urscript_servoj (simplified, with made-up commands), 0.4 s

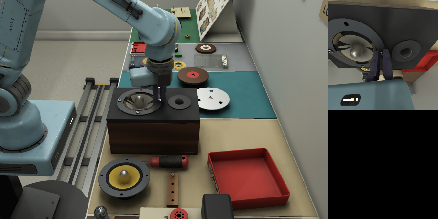R joints 1 20 -12 99 -15 71 40, 531 -80 143, 0 0 -100, 96 28 0, 7. Torso joints 381. Base. Camera 570 -805 641, -3 80 -60, 100 4 -1
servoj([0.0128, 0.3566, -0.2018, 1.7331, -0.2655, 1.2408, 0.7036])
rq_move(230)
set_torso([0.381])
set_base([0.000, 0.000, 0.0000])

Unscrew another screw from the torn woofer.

servoj([0.1445, 0.3462, -0.0222, 1.7408, -0.3325, 1.2365, -0.1026])
rq_move(239)
